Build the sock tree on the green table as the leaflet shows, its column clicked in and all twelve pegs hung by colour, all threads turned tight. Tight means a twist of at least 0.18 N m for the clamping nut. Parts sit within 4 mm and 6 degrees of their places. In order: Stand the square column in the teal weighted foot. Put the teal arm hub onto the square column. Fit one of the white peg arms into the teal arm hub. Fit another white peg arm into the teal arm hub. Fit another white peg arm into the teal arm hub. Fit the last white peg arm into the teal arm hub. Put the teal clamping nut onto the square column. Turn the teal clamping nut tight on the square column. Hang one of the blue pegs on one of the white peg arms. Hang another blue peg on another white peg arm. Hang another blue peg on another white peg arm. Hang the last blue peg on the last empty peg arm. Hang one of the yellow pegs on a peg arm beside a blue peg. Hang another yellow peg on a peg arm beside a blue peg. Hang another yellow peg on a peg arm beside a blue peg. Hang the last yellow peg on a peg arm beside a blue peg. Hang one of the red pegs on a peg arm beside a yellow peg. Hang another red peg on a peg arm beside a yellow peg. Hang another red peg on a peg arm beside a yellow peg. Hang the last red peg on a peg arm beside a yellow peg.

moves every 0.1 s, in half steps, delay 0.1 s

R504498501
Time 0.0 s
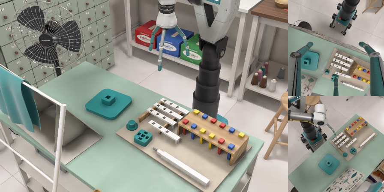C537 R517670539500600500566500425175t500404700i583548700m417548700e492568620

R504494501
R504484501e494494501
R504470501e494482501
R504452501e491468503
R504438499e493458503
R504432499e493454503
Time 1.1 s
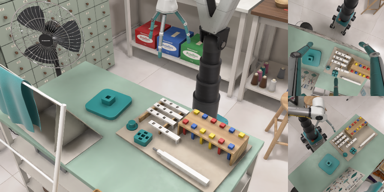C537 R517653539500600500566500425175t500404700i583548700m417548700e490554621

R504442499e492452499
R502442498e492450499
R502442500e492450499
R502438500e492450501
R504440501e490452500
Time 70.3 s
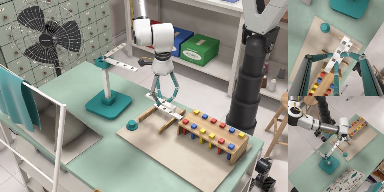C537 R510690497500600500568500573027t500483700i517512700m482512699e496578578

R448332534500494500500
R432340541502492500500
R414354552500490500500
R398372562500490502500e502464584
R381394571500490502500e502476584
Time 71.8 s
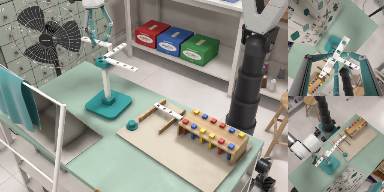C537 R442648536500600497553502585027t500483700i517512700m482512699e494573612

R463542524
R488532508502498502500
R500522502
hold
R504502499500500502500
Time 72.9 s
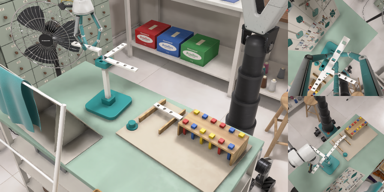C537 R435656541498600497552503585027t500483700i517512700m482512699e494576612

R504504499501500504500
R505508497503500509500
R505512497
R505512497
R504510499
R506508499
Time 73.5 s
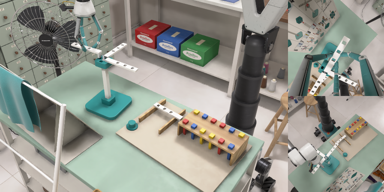C537 R435658540494600498552504586027t500483700i517512700m482512699e494577612

R506504499
hold
R506500499
R504500499
hold
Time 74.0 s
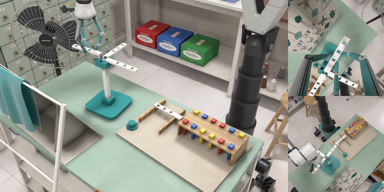C537 R435659540494600498552504586027t500483700i517512700m483512699e494577612

hold
hold
R504502501
R504508501
R504514501
R504516499
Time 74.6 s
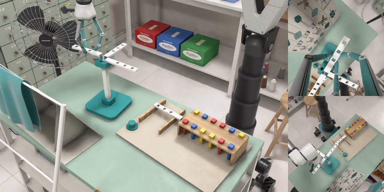C537 R435661540494600498552504586027t500483700i517512700m483512699e494578612

R504514499
R504512499
hold
R504502501
hold
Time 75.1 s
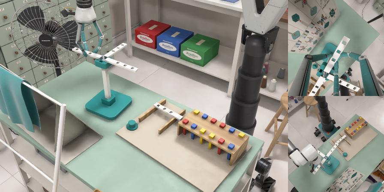C537 R435664540494600499552504586027t500483700i518512700m483512699e493579612

hold
Rt500501500i500499500m500499500
Rt500501500i500500501m501500500
Rt500499500i501500500m499500500
R504496501t500499500i501500500m499500500
Rt500499499i502500499m498500500
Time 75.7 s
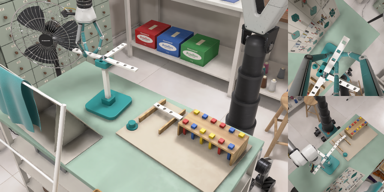C537 R435664540494600498552504586031t500480701i519513701m482513699e493579612

R506494501t500498500i502501500m497501500
R506494503t500492499i505502499m494502500
R508488503t500493500i504501500m494502500
R508466503t500496499i502500499m497500500
R512438498i500499500m501499500
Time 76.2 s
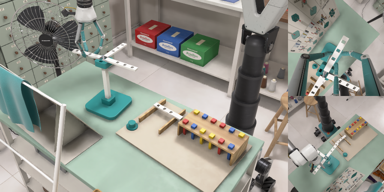C537 R435662540494600498552504586043t500472700i524514700m475515699e493578613

R539414484500502500500t500501500i499499500m502498500e508464503
R574408470500504500500e511454506
R615436453502506498500
R644476441502508498500
R661510434503508496500
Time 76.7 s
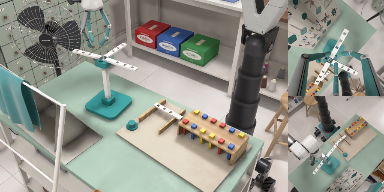C537 R449650535494600499554504584040t500473700i523513700m477513699e495571614

R666526429501510496500
R670534429501510496500e499492471
R670536429501512496500e498490461
R670542431501512496500e498490449
R667548433499512494500e498496439
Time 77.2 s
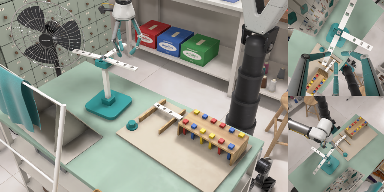C537 R481656521496600500560503580040t500473700i523513700m477513699e496568608

R661564434499510494500
R653580436499510494500
R637604444499510496500
R622624452499510496500
R600644462499510496500
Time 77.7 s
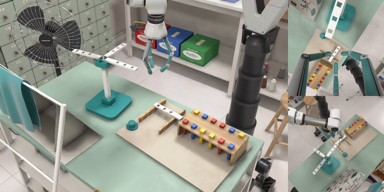C537 R509673509498600500565501576040t500473700i523513700m477513699e495571591

R578656471499508496500e497570422
R554654481
R535642488
R519616495
R511590498
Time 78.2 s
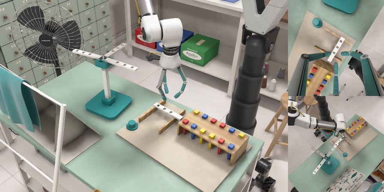C537 R519701505500600500568499573040t500473700i523513700m477513699e495584578

R506556501
hold
hold
hold
hold
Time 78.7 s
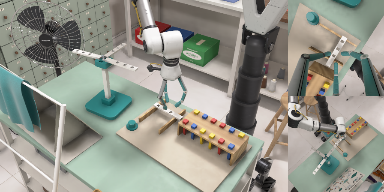C537 R520708505500600500568500573040t500473700i523513700m477513699e495588576

R504526501
R504552501
R504558501e499552496
R502544500
hold
hold
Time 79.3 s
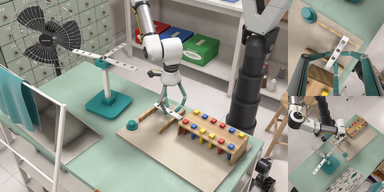C537 R520716505501600500568500573040t500473700i523513700m477513699e495595575

hold
hold
Rt500511500i495497500m506497500
hold
Ri495497500
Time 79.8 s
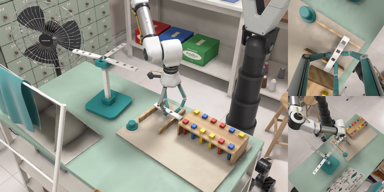C537 R520717505500600500568500573031t500480700i520512700m481512700e495595575

Rt500508499i496496500m504497500
Rt500511497i494494498m505494499
Rt500514496i492492497m507492498
Rt500516495i490490496m508490497
Rt500518494i490488495m508488496
Rt500520493i489486495m509486495
hold
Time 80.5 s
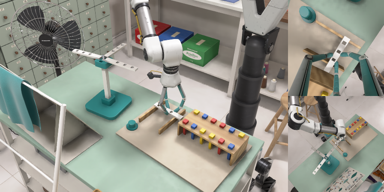C537 R520717505500600500568500573027t500482700i518512700m482512700e495595575

hold
R502470498e495496515
R502438498
R500396498
R498366500
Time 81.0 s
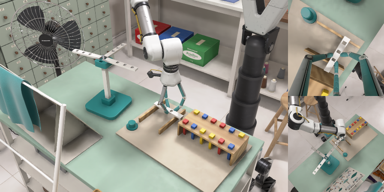C537 R520712505500600500568500573027t500483700i517512700m482512700e494593578

R489340502e499416542
R479324503502494500500
R465318504502478500500
R451318504502460500500
R430326506502436500500
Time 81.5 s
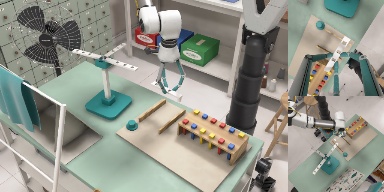C537 R515682505500600500564500577027t500483700i517512700m482512700e494577587

R411338509504416501500
R389358510504402501500
R372378511504394503500e503478533
R358404513502390502500e502486527
R345426515502388502500
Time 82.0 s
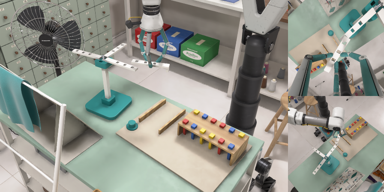C537 R496653507499600501512499599027t500483700i517512700m482512700e495570595

R337452517502388502500
R331472518501388504500
R325490517501390504500
R327504517499396504500
R341520518499408504500
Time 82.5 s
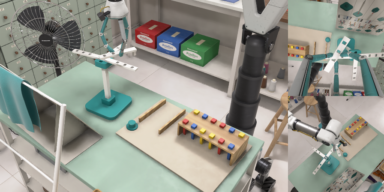C537 R463646510498600500443499582027t500483700i517512700m482512700e494574593

R364534516499424504500
R409542509499448504500
R450544506
R484534501
R498522502
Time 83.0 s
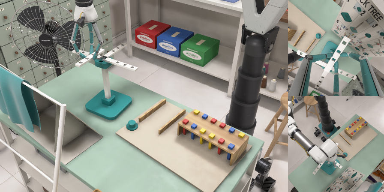C537 R441653512498600499415498553027t500483700i517512700m482512700e493580587

hold
R504504501500500502500
hold
R504498499500500502500
hold
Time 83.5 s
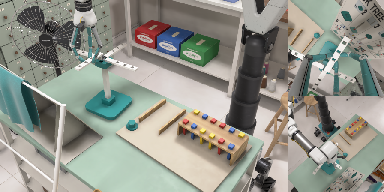C537 R441655512496600499414498552027t500483700i517512700m482512700e493581588

hold
hold
hold
R506496501
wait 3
R504504499500498498500
R505512497501494494500
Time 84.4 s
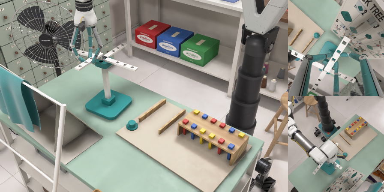C537 R441655512496600499414497552027t500483700i517512700m482512700e493581588

R505518497
R505516497
R504510501
R506506503
hold
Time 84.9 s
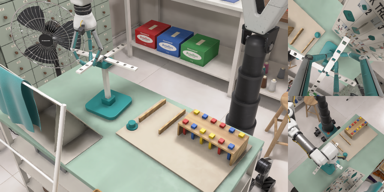C537 R441658512499600499413499549027t500483700i517512700m482512700e493583586

R506502503
R504502501
hold
hold
hold
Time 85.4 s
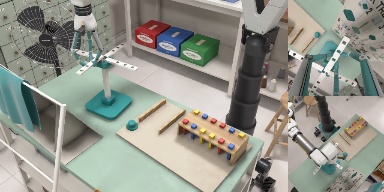C537 R441659512499600499413499549027t500483700i518512700m483512699e493583587

R506492501
R506486501
R506478501
R504474501
R504476501
R504482501
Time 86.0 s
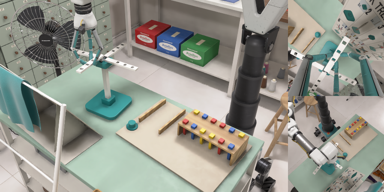C537 R441657512499600499413499550027t500483700i517512700m483512699e493582587

hold
hold
hold
hold
R502504498500500498500
R500514498498502498500
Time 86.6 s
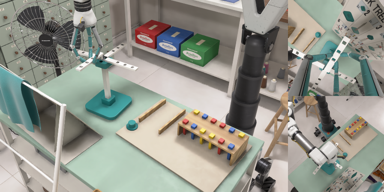C537 R441655512499600499413499549027t500483700i517512700m483512699e493582587

R500518498
R500518500
R504512501
R506506503
R506502503
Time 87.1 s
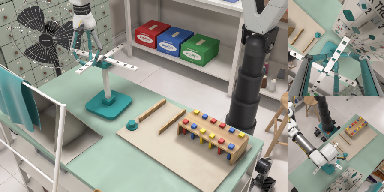C537 R441659512500600498414501550027t500483700i517512700m483512699e493584586

R506500503
R506500501
R504502501
hold
hold
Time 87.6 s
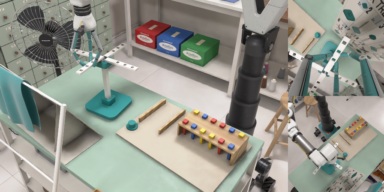C537 R441660512500600498414501550027t500483700i517512700m483512699e493584587

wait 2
R506502499
R506506499
R504512501
R504514501
R504514501
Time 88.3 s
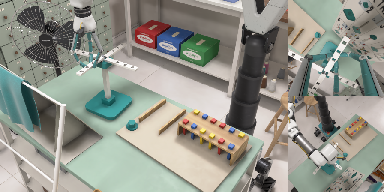C537 R441661512500600498414501550027t500483700i517512700m483512699e493585587

R504512501
R504508501
hold
hold
hold
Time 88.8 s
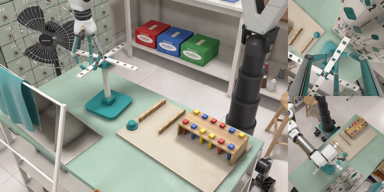C537 R441664512500600498414501550027t500483700i517512700m483512699e493586587

hold
Rt500501500i500499500m500499500
Rt500501500i500500501m500500501
Rt500499500i501500500m499500500
R504496501t500499499i501500499m499500499
Rt500498499i502500499m498500499
